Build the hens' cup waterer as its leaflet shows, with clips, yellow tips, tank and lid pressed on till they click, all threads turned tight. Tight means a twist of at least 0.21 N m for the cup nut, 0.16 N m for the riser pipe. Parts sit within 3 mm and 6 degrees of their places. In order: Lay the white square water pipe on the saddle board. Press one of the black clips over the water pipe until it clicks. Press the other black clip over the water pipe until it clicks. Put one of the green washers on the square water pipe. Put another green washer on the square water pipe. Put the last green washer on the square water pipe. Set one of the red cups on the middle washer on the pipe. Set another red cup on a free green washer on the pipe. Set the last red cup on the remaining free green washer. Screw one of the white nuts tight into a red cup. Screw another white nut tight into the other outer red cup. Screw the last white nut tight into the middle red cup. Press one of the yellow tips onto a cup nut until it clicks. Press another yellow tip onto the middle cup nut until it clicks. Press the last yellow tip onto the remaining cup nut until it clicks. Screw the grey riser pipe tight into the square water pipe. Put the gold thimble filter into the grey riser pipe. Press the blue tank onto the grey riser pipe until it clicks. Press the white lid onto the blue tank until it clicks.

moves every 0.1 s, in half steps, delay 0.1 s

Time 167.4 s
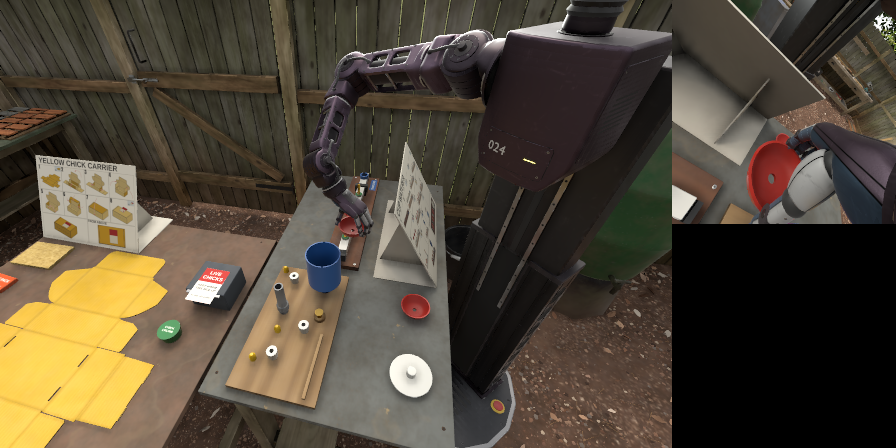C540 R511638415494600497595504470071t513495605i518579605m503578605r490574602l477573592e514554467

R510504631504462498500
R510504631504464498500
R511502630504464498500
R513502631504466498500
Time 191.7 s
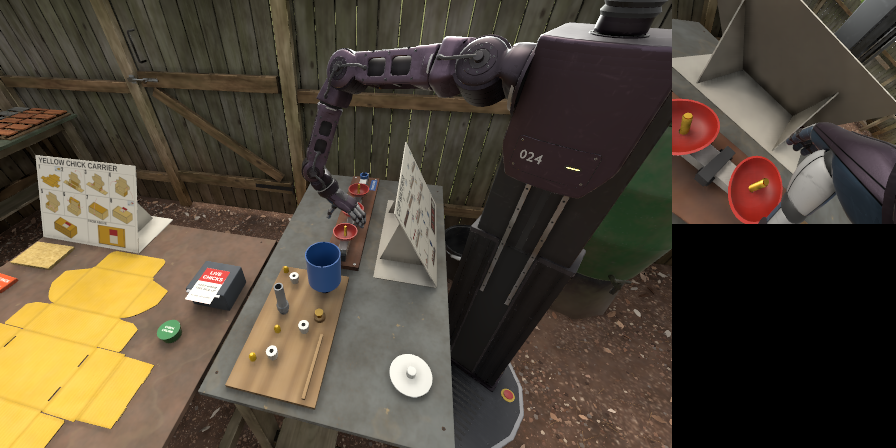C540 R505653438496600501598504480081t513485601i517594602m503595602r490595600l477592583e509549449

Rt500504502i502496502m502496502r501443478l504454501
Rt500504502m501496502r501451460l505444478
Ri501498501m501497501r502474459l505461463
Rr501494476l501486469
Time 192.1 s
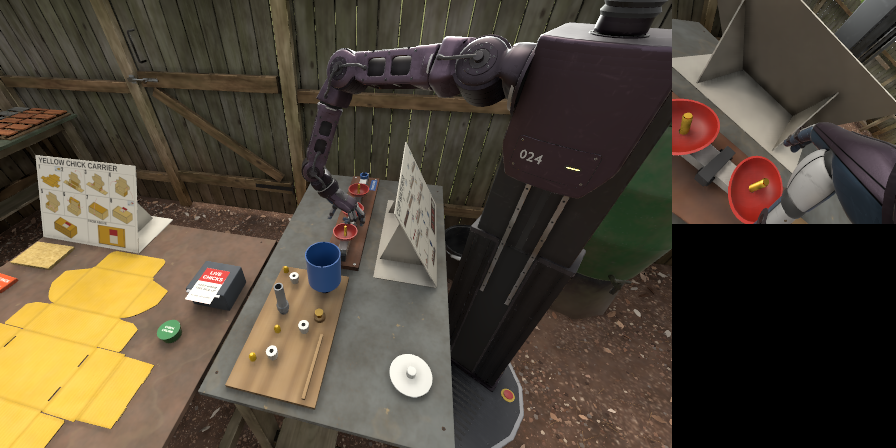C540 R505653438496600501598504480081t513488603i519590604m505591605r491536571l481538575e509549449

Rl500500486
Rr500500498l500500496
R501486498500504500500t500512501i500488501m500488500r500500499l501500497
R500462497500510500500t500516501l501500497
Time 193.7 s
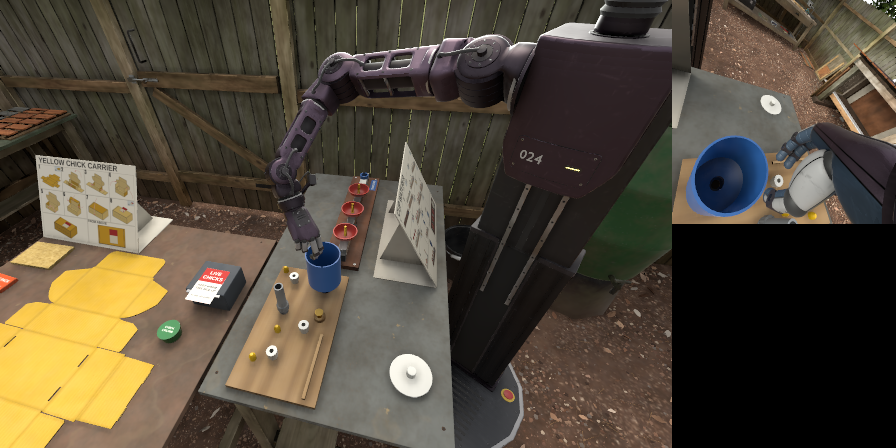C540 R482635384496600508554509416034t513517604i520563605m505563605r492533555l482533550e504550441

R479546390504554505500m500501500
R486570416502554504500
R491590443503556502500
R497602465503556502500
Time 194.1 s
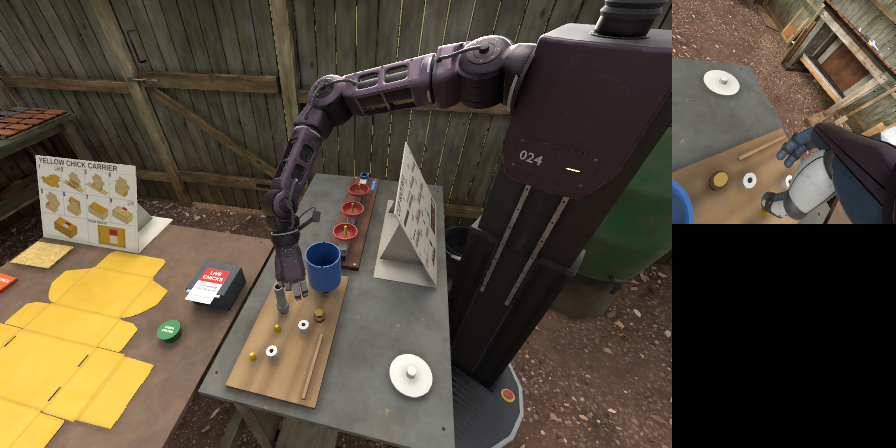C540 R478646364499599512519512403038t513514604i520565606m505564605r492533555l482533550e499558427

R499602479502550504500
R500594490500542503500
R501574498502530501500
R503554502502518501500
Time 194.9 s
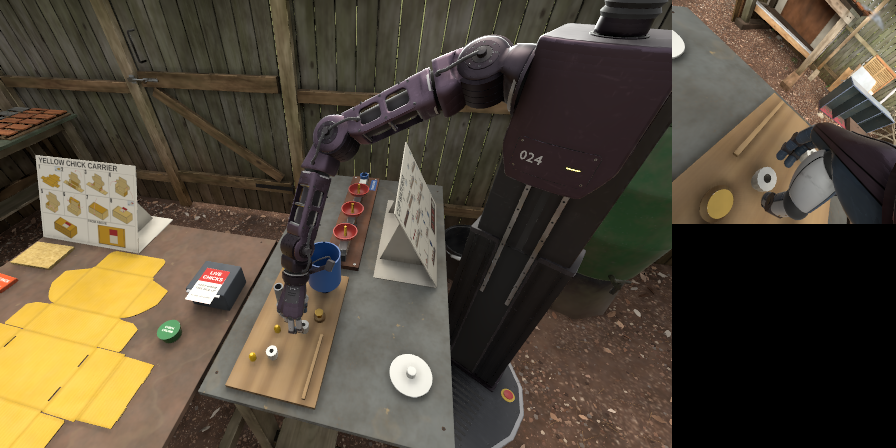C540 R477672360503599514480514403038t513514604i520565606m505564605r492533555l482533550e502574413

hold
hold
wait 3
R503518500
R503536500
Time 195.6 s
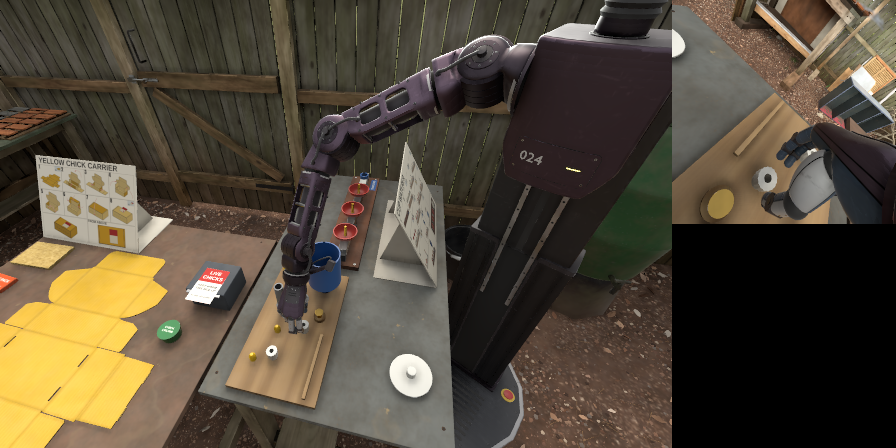C540 R477672360503599514480514403038t513514604i520565606m505564605r492533555l482533550e502574413

R506536499
R506522499
R503510500
hold
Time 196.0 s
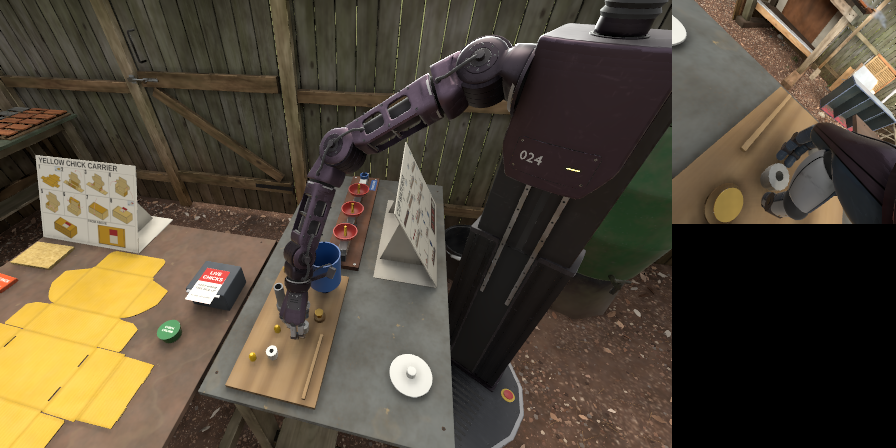C540 R478678360503599514480514403038t513514604i520565606m505564605r492533555l482533550e505581411

hold
R503498500
hold
Rt500512501i500487500m500488500
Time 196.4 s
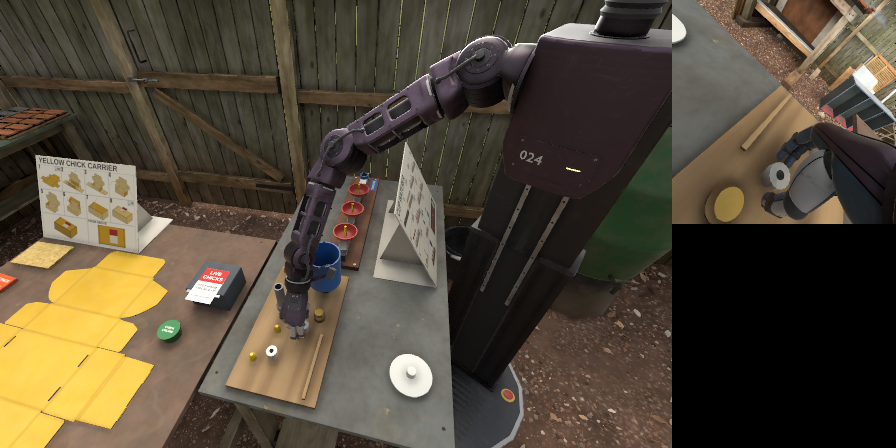C540 R478679360503599514480514403038t513514604i520565606m505564605r492533555l482533550e505581411

hold
Rt500511500i500493500m500492500
Rt500502499i500497499m500499499
Rt501509497i499494498m500497498r500500499l500500499
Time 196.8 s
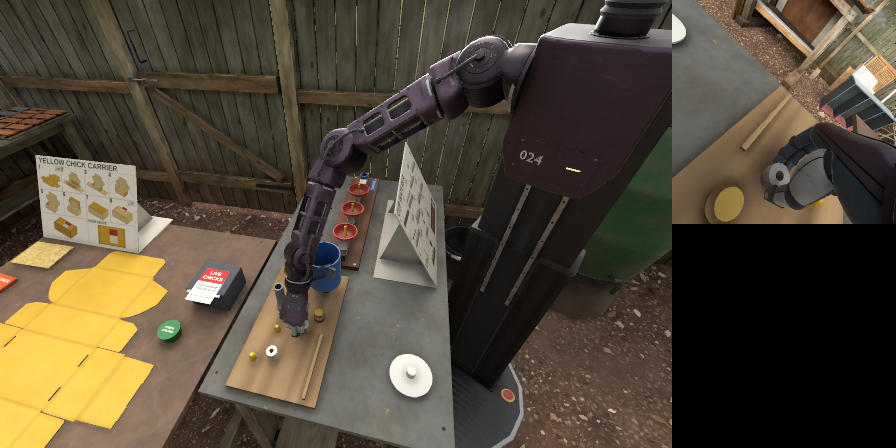C540 R478678360503599514480514403022t513521606i520556606m505556606r492533555l482533550e505581411

Rt501515495i499490497m500493497r500500498l501500498
Rt502520494i498489497m500491497r500500497
Rl501500498
Rr500500498l501500498
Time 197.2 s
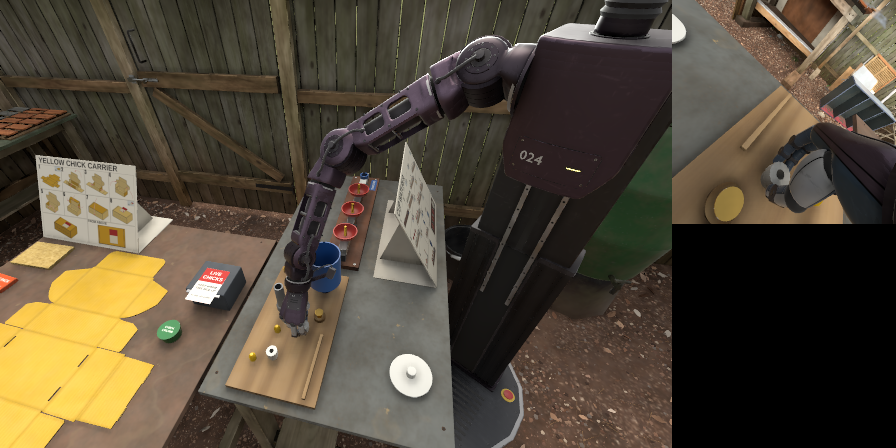C540 R478679360503599514480514403020t513523604i520555606m506555605r492533553l482533549e505581411

Rr500500498
Rr500500498l500500498
hold
Rr500500498l500500498
R503494500
R503476500500496500500
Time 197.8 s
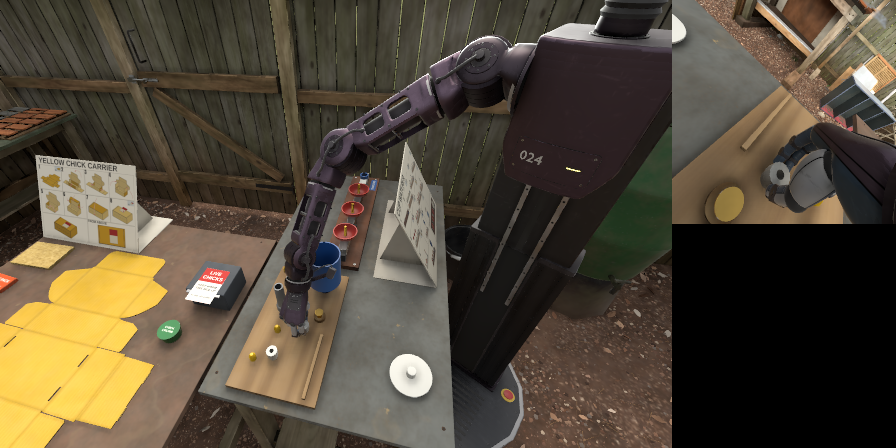C540 R478679360503599514480514403020t513522604i520555606m506555605r492533550l482533545e505581411

R503452500500490500500r500501498l500501499
R503422502500476500500
R506404505500462500500
R507394510498452499500
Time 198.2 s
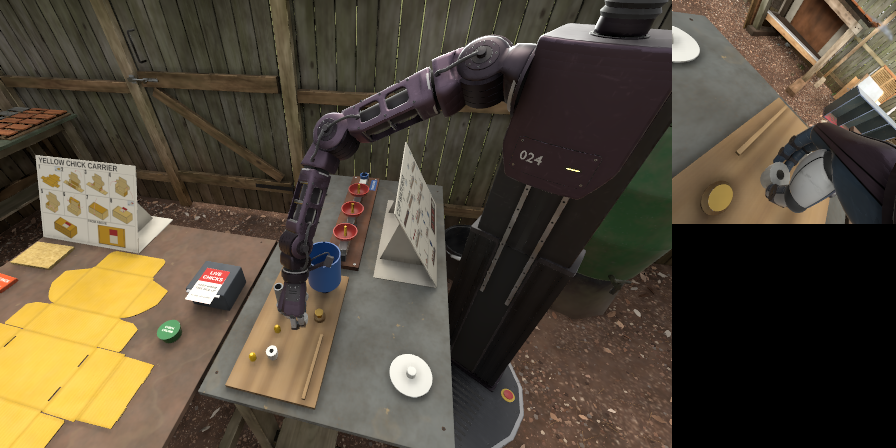C540 R478667360501599514492514401020t513522604i520555606m506555605r492534548l482534544e502574415

R508394516498448496500r500501499l500501499
R510396526498446496500
R515402539498446496500
R520414563496446495500
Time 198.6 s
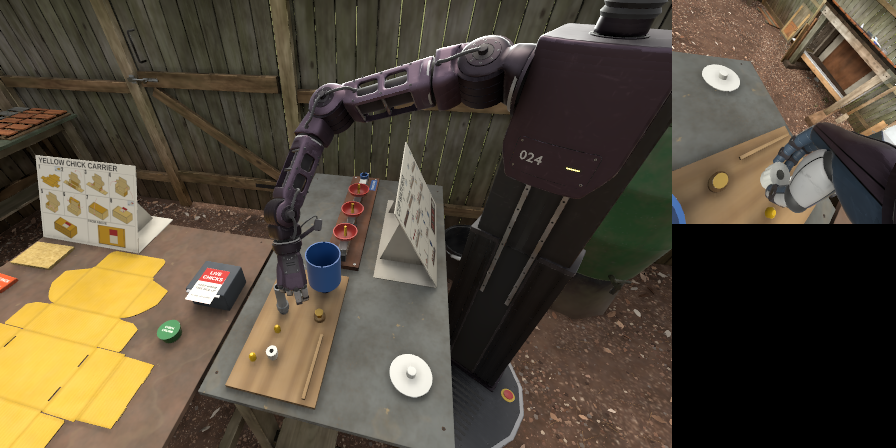C540 R479646365497599512527513405020t513522604i520555606m506555605r492535547l482535543e499562425

R525428585496448495500r499501500
R532456603496452495500
R538480615498454496500
R543496621498454496500
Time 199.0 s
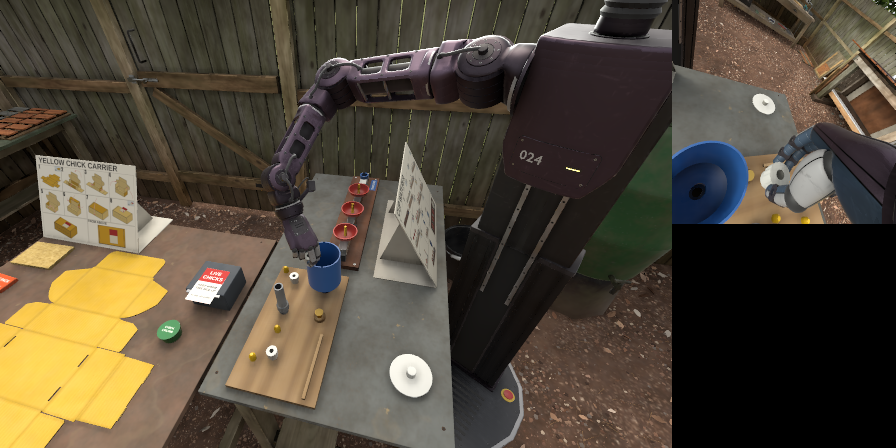C540 R484634383496600509559510420020t513522604i520555606m506555605r491536547l482535543e502552438

R546502621498454499500
R548506618498454499500
R551508617500452500500
R550510612500450500500
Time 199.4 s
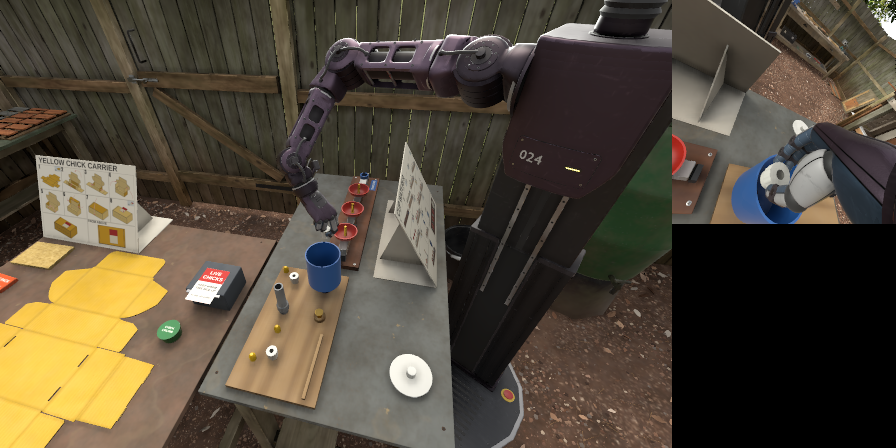C540 R493635407494600505582508443020t513522604i520555606m506555605r491536547l482535543e508545448

R550514609500448500500
R545528603500448500500
R542544593500448500500
R532556567500458500500
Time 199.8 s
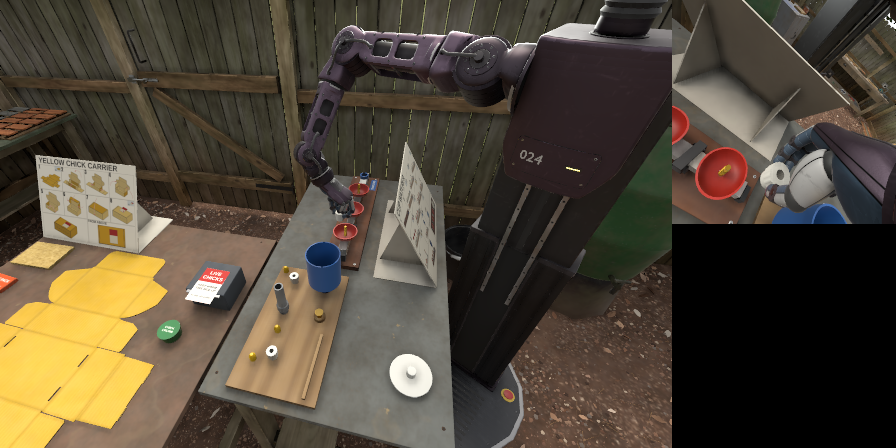C540 R502639430492600502597509476020t513522604i520555606m506555605r491536547l482535543e512539453

R518560542503468500500
R508552519503480500500
R504538505502488501500
R501520498t503518494
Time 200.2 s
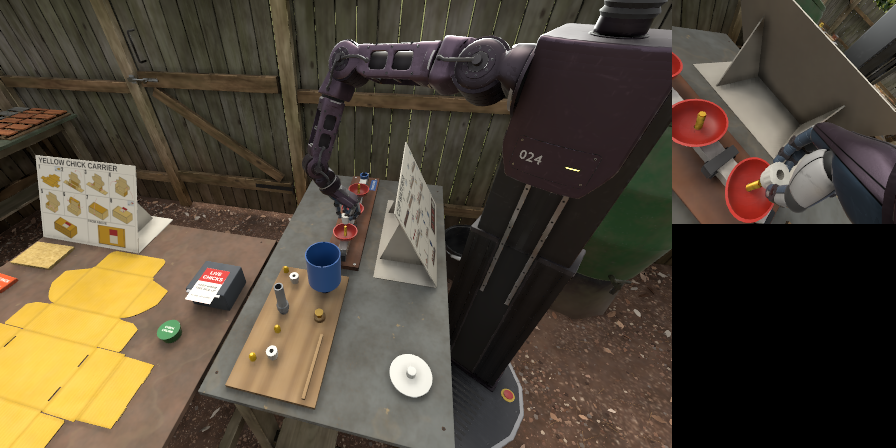C540 R506651438492600501600508496020t513522604i520555606m506555605r491536547l482535543e510545451

hold
R502498497
hold
hold
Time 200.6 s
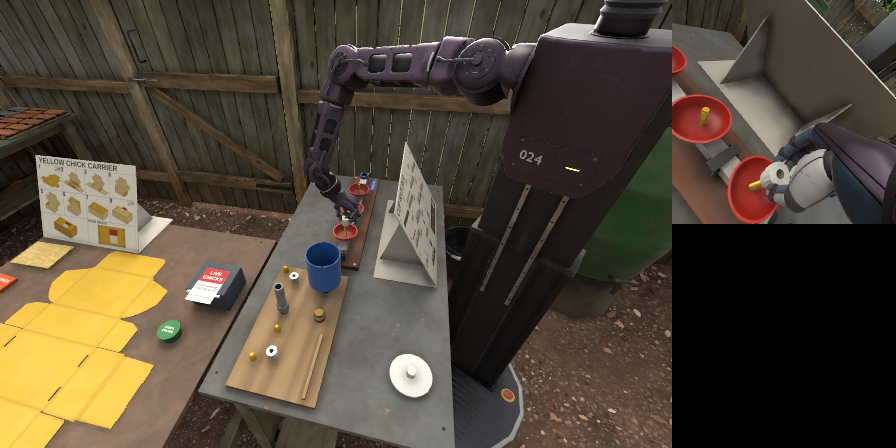C540 R506652438491600501600509498020t513523604i520555606m506555605r491536547l482535543e510547450

hold
hold
R501500496
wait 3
R500502497
R500504497
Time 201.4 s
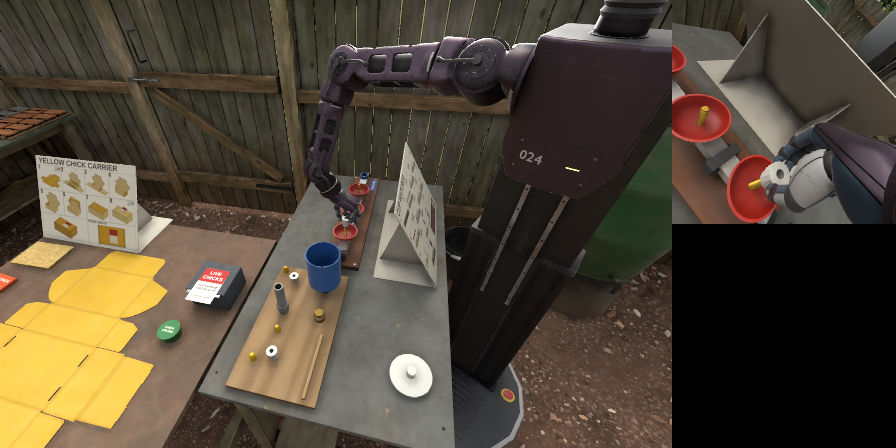C540 R506652437491600501600509497020t513523604i520555606m506555605r491536547l482535543e510547450

R500504497
hold
hold
hold
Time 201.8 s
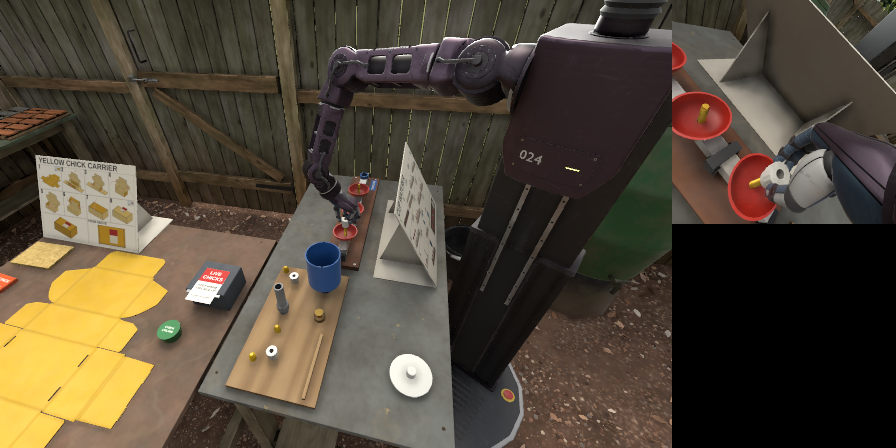C540 R505653437491600501600509497020t513523604i520555606m506555605r491536547l482535543e509548450

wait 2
R500502500
R500506500
R501510498t501517495i498488496m499491496
R502510497
R502510497
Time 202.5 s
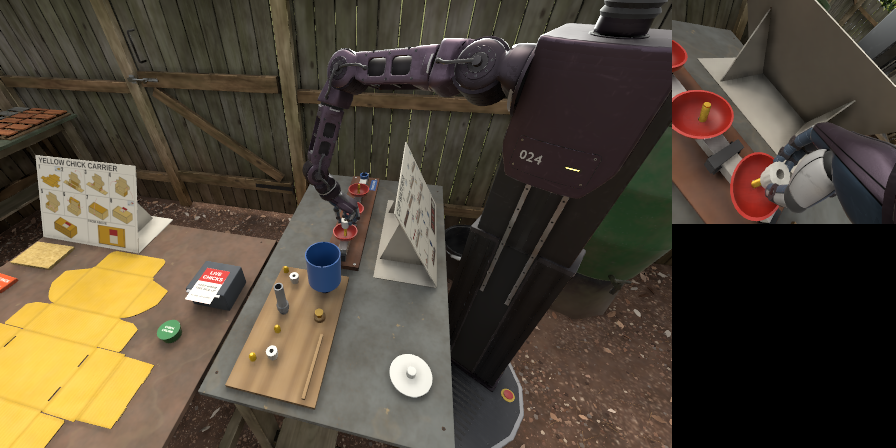C540 R505655437491600501600509497020t513523604i520555606m505555605r491536547l482535543e509549449

R501510498
R501512498
R501512498
R501510498
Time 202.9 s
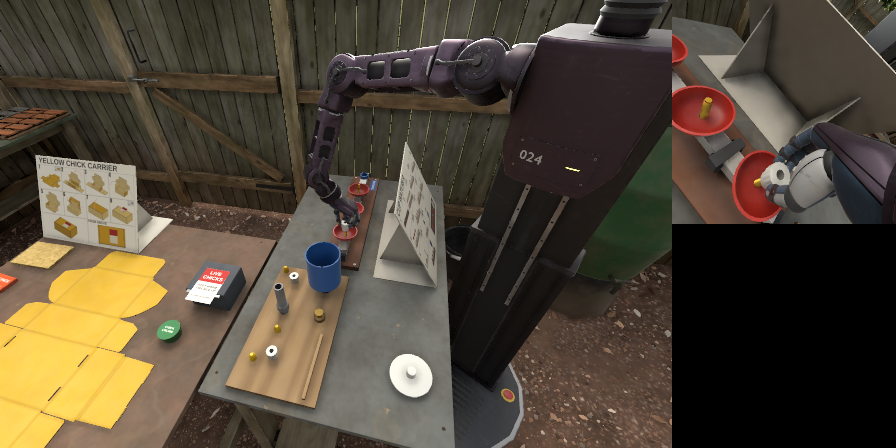C540 R505657437491600501600509497020t513522604i520555606m505554605r491536547l482535543e509551448

R501510498
R501510498
R501510498
R501510498
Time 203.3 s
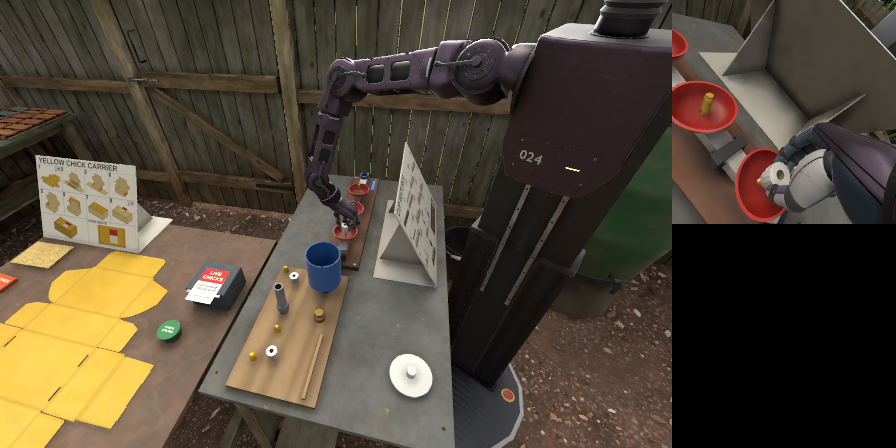C540 R505660437491600501600509497020t513522604i520555606m505554605r491536547l482535543e508553447

R501510498
R501510498m500493497
R501510498
R501508498
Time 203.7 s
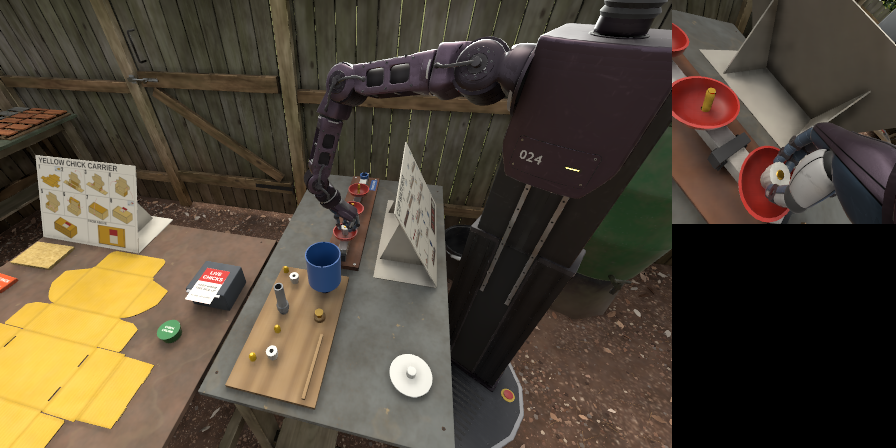C540 R505662438491600501600509497020t513522604i520555606m505554605r491536547l482535543e508555446

R502504497
hold
hold
hold
R501498498500512500500
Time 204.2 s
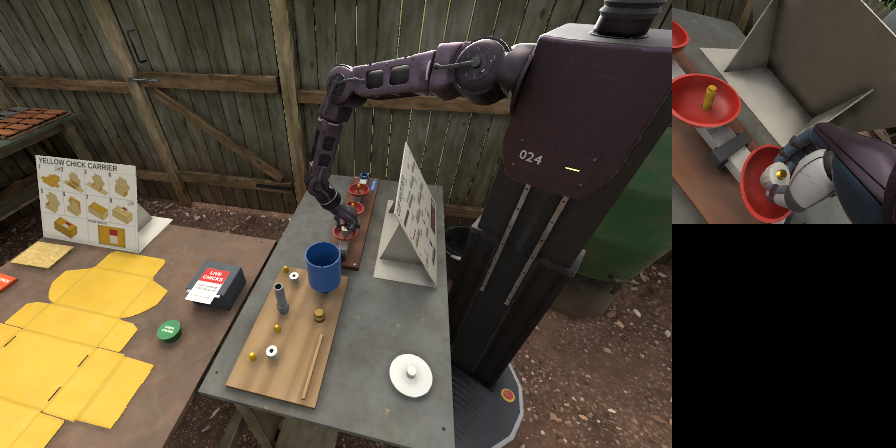C540 R505663437491600501600509497020t513522604i520555606m505554605r491536547l482535543e508556446

R500498497500526500500t501516496i499489497m500493498
R500498497500550500500
R501498498500572500500i499490497m500494498
R501498498500594500500t503516496
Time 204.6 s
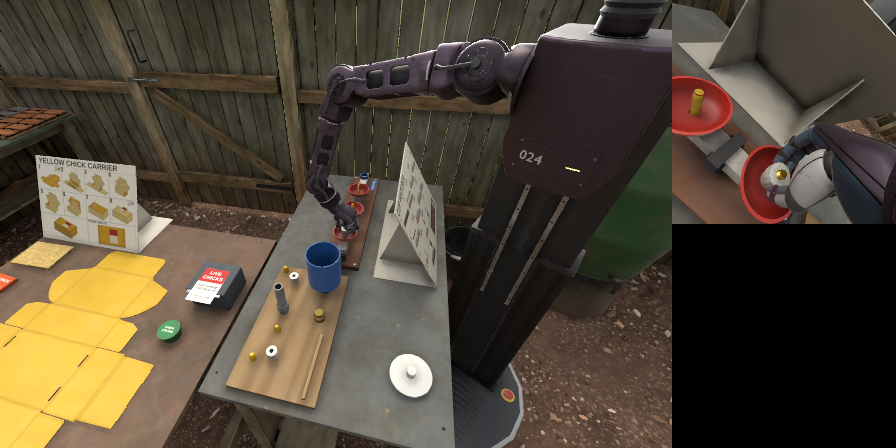C540 R505663437492600502597509479020t511522604i520554606m505554605r491536547l482535543e509556446

R500498497500606500500t503515496
R498498499500612500500
R498498499500612500500t504515496i498491497
R498498499502612501500
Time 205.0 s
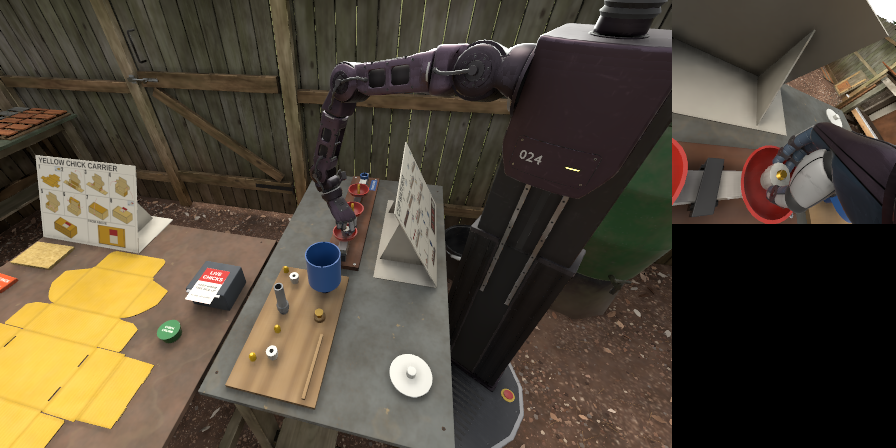C540 R505663437496600507560508421020t511522605i521554606m505554605r491536547l482535543e511555450

R500498500502612501500
R500498500499610502500
R500498500499608502500
R500498500500610500500
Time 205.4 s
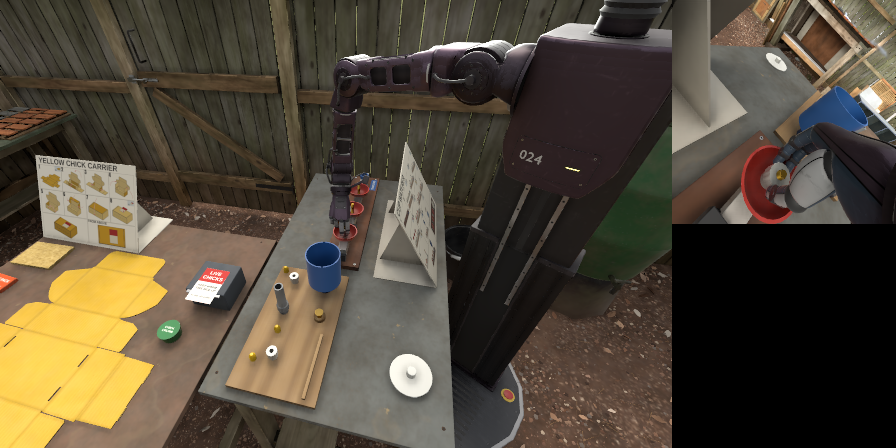C540 R505663437502600508486509401020t512522605i520554606m505554605r491536547l482535543e513552453

R500498500500612500500
R502498501502614501500
R502500501502612501500
R503500500502604501500e496514492
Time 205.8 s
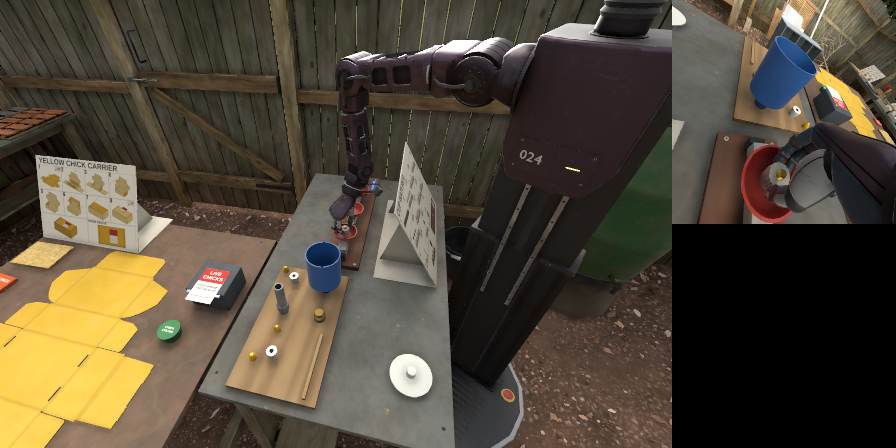C540 R505663438507600504420509440020t512522605i520555606m505554605r491536547l482535543e514552454

R503498500502590501500
R503498500503558500500
R503500500501524498500
R501500498500504500500
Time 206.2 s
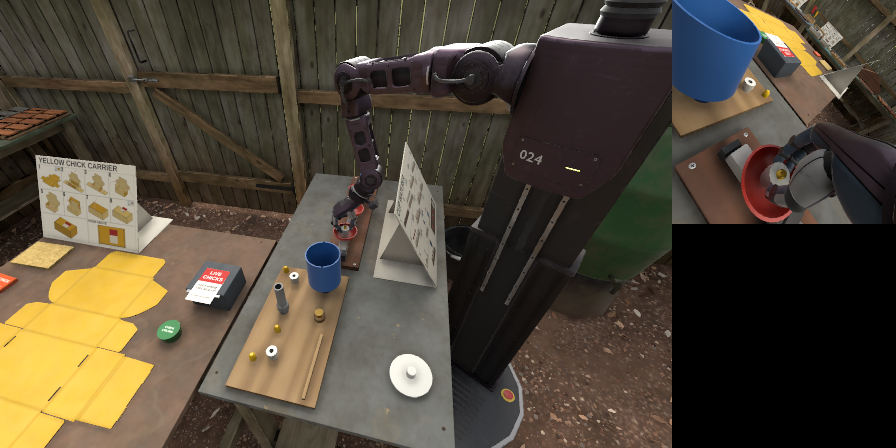C540 R505663438509600500400509498020t513522605i520555606m505554605r491536547l482535543e513554452

R501498498
hold
Rt502509498i499494498m500497499
R501498498500498500500t500501500i500499500m500499500
R501498498500486500500t500498500i500502500m500502500
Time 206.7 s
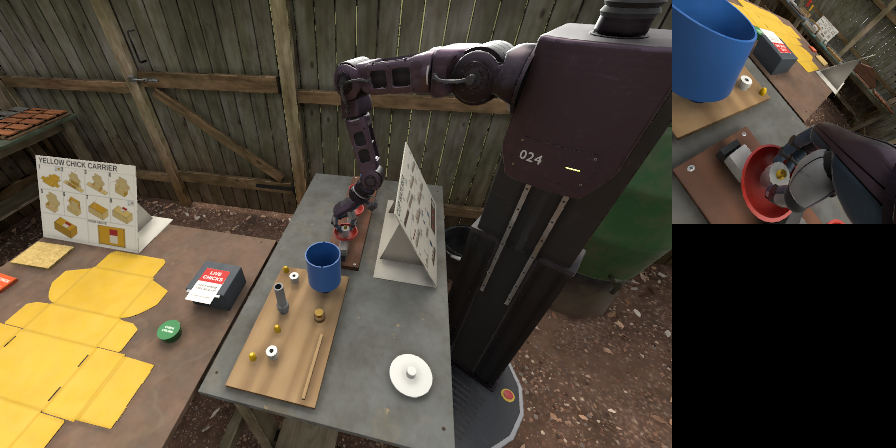C540 R505663438509600500400509500020t513522605i521555606m505554605r491536547l482535543e513554452

R500498497500464500500t500496500i500504500m500504500
R500498497501438498500t500493500i500508500m500508500r500500501l500500501
R501498496501410498500t500495500i499507500
R501500496501394496500t500498500i499503500r500499505l500498504
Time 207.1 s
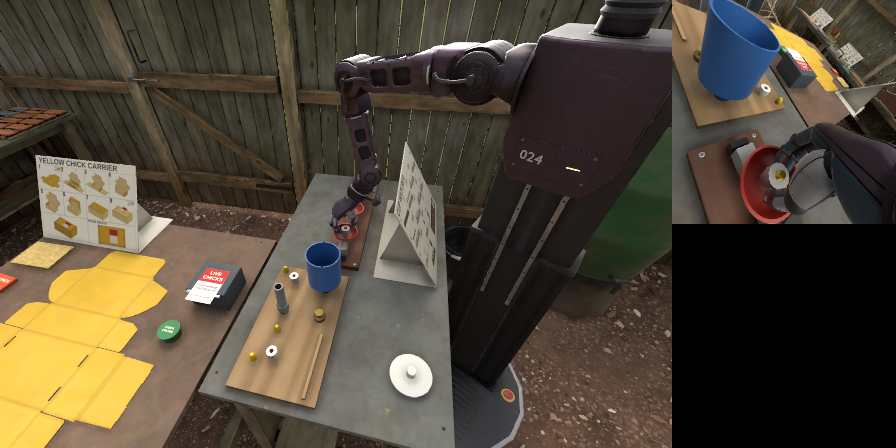C540 R505663438509600503406509469032t513516605i521561606m505560605r491536548l482535544e513553453

R501500496502388497500r500499503l500499503
R502498497504390498500l501498503
R504498495504394498500m501500500r500500502l501499502
R504498495504398498500l501499502
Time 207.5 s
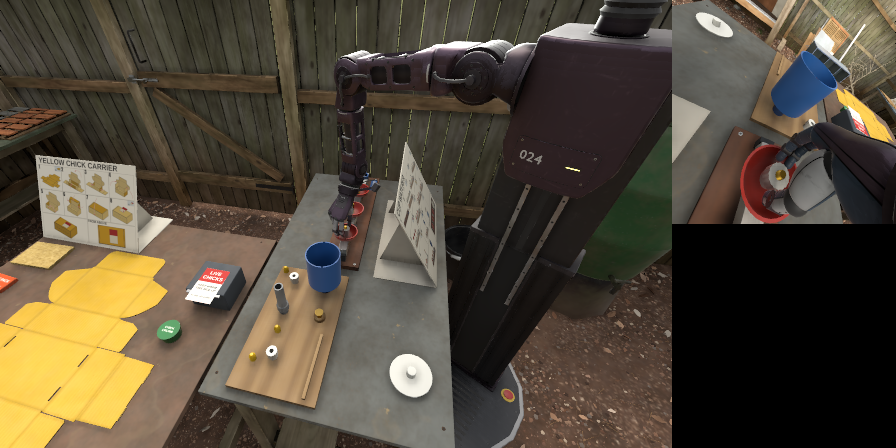C540 R505663438505599511455512411035t513516605i520563606m505563606r491535551l482533547e513551453

R502500497503398500500
R504500498503396500500r500500502l500500501
R504498498501392498500l500500501
R504498498501386498500
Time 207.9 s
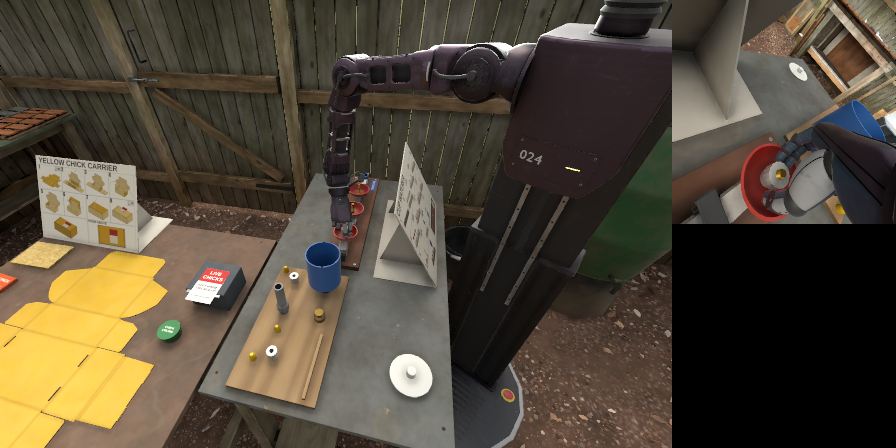C540 R505663437496599513526514404034t513516605i520563606m506563606r491534554l482532549e512551452

R506500499501384498500r500500501
R504500498501384498500
R504498498501384498500
R503498500501382498500e486508479
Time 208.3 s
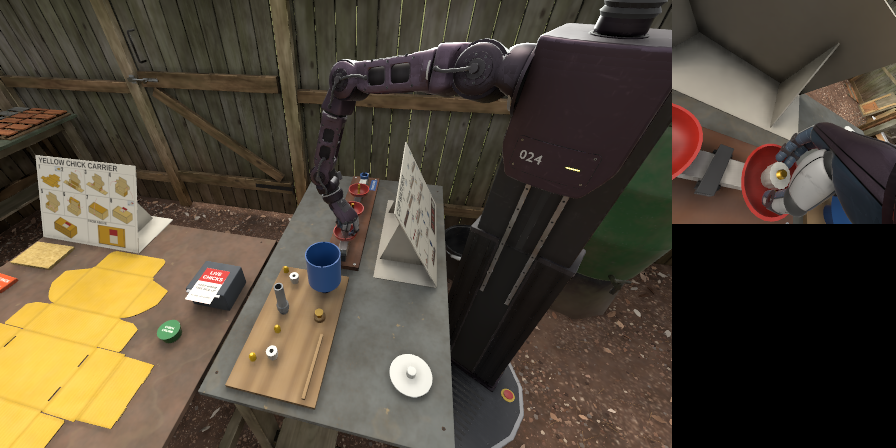C540 R505663438487599506587514454034t513516605i520563606m506563606r491534555l482532550e510554449

R503500500500382500500
R501498498500384500500
R503498500501382498500
R503498500501384498500
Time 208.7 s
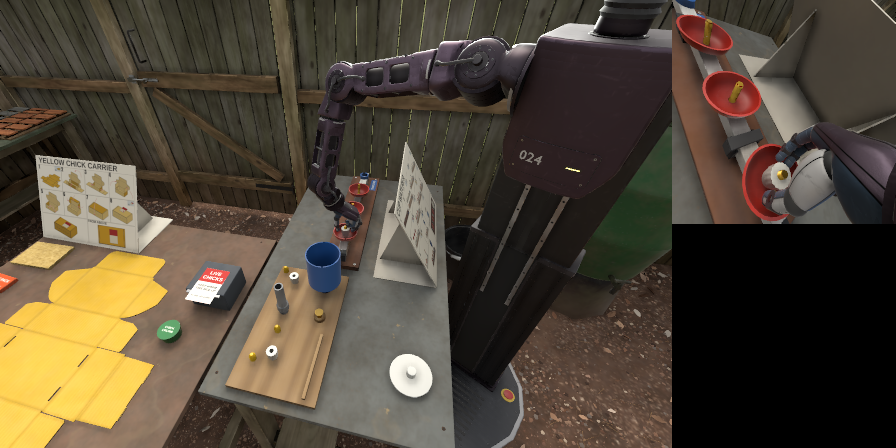C540 R505663438487599495593514533034t513516605i520563606m506563606r491534555l482532550e508555446

R501500498500382500500
R501500498500382500500
R501500498502384501500
R501498498502386501500
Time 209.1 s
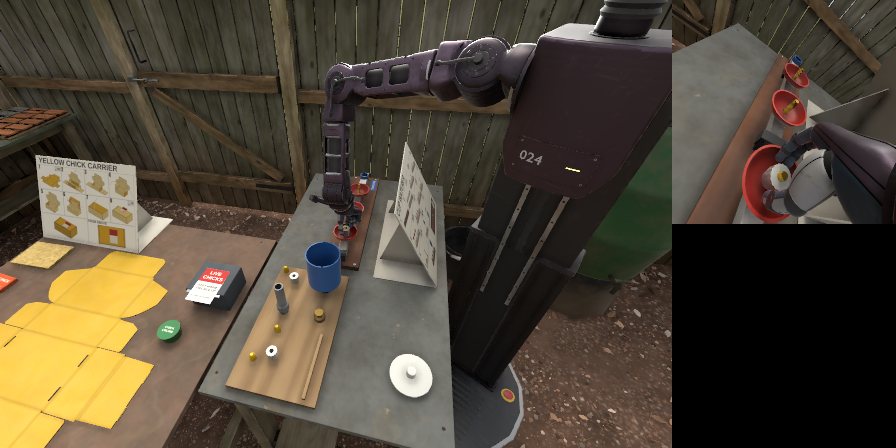C540 R505663438495599487538514591034t513516605i520563606m506563606r491534555l482532550e507555445

R501498498500392500500
R500498497500406500500
R501500496500440500500
R501500498502474501500
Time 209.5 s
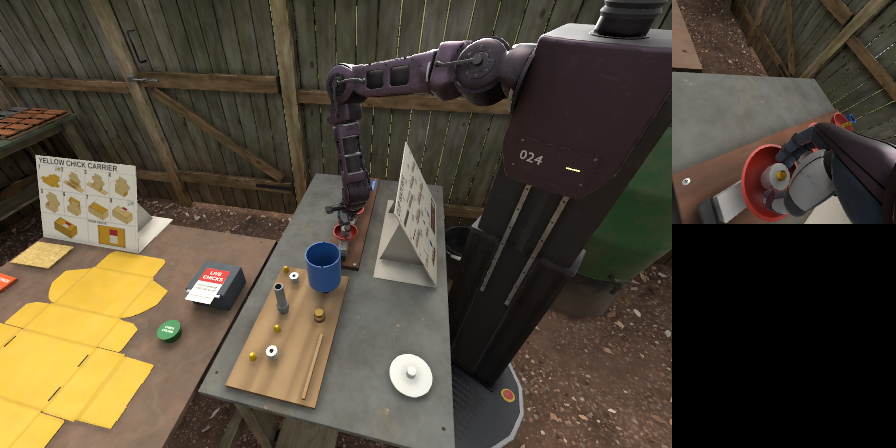C540 R505663438505599487469514594034t513516605i520563606m506563606r491534555l482532550e508555446

hold
hold
R501498498500502500500t500504500i500495500m500496500
Rt500506500i500493500m500494500
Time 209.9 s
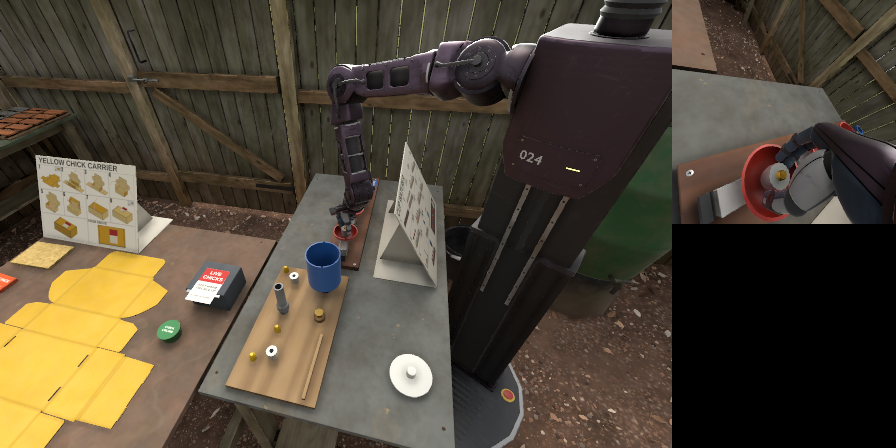C540 R505663438505599488463513592034t513516605i520563606m506563606r491534555l482532550e509556446

R501500498500506500500t500506500i500493500
R501500498500512500500t500505500i500495500m500494500
R501500498500530500500t500502499i500497499m500499499e493498492
R501500498500550500500t501506498i500495498m499497498l500501500
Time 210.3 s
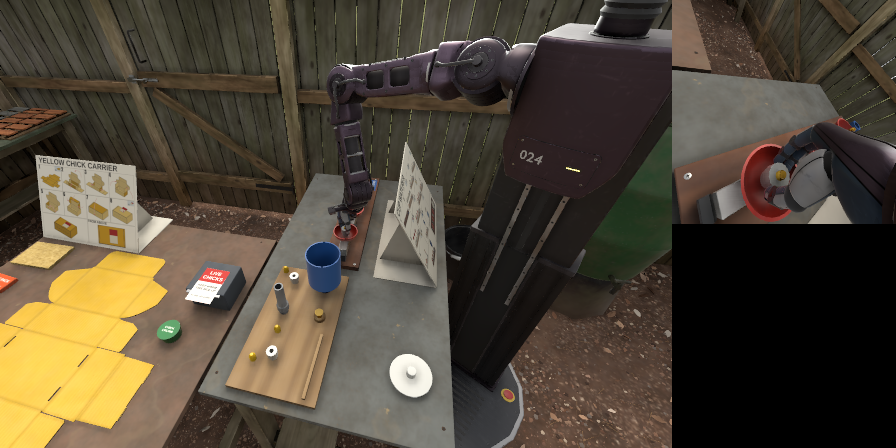C540 R505663438504599487470514594023t512520605i520556606m506557606r491534555l482532550e509556446

R502500497500578500500t502512497i499494498m499496498r500500498l501501498
R504498498500600500500
R502498497500612500500i499494499r500500498
R502498497500616500500t503512497i499493498m500497499r500500498l500500498
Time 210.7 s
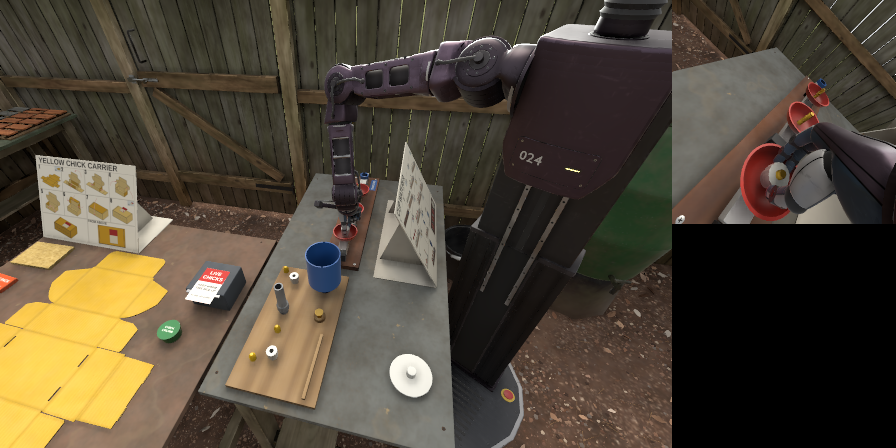C540 R505663438496599487527514595021t512522604i520556605m505555604r491534553l482533548e507556445

R504498498500616500500t503514496i499492498m500496499r500500498
R502498497500614500500r500500498l500500498
R502498497500614500500t503514496r500500498l500501498
R502498497500614500500i498491497r500500498
